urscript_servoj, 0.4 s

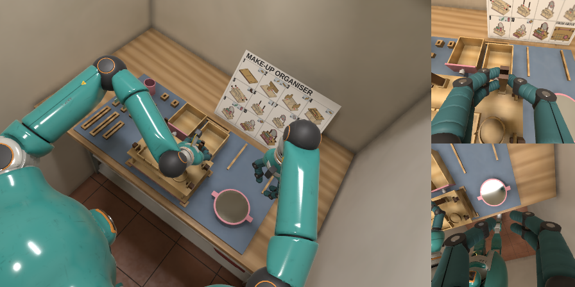R joints 143 61 -100 73 -57 99 -49, 543 -198 324, -1 0 -100, -1 -100 0, 22, tips 0 -20 145, 12 19 146, -12 19 147. L joints 124 41 -88 113 -120 99 27, 540 46 185, 71 24 -66, 32 -95 -1, 6, tips 0 12 145, 12 -10 147, -12 -11 146. Torso joints 422. Base. Camera 136 -274 1020, 46 30 -84, 74 -64 17
servoj([2.5038, 1.0622, -1.7534, 1.2799, -1.0029, 1.7291, -0.8633]) # right
rq_move(211) # right
set_thumb([0.000, -0.020, 0.145]) # right
set_index([0.012, 0.019, 0.146]) # right
set_middle([-0.012, 0.019, 0.147]) # right
servoj([2.1700, 0.7152, -1.5310, 1.9792, -2.0954, 1.7258, 0.4697]) # left
rq_move(243) # left
set_thumb([0.000, 0.012, 0.145]) # left
set_index([0.012, -0.010, 0.147]) # left
set_middle([-0.012, -0.011, 0.146]) # left
set_torso([0.422])
set_base([0.000, 0.000, 0.0000])

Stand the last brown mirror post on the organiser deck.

servoj([2.4915, 1.0673, -1.7482, 1.2998, -1.0097, 1.7153, -0.8873]) # right
rq_move(190) # right
set_thumb([0.000, -0.029, 0.145]) # right
set_index([0.012, 0.028, 0.146]) # right
set_middle([-0.012, 0.027, 0.147]) # right
servoj([2.1512, 0.7060, -1.5448, 1.9815, -2.1173, 1.7205, 0.4858]) # left
rq_move(255) # left
set_thumb([0.000, 0.002, 0.140]) # left
set_index([0.012, -0.001, 0.143]) # left
set_middle([-0.012, -0.004, 0.143]) # left
set_base([0.000, 0.000, 0.0001])
